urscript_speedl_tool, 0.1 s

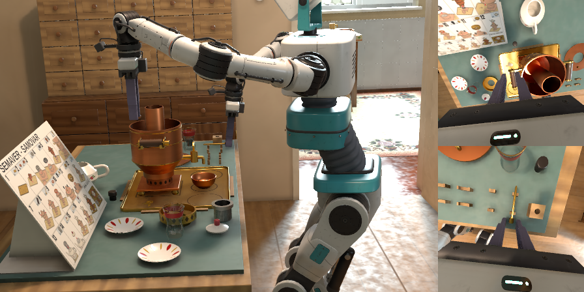R 9 642 2251, -13 99 0, 1 0 100, 27. L -258 390 1701, 0 100 0, 3 0 100, 26. Base. Camera 675, -1 28 96, 100 4 0

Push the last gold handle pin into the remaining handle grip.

speedl(in_tool([-0.001, 0.001, -0.006, 0.01, 0.12, 0.00]), a=5) # right
rq_move(242) # right
speedl(in_tool([0.000, 0.000, 0.000, 0.00, 0.00, 0.00]), a=5) # left
rq_move(204) # left
set_base([0.000, 0.000, 0.00])
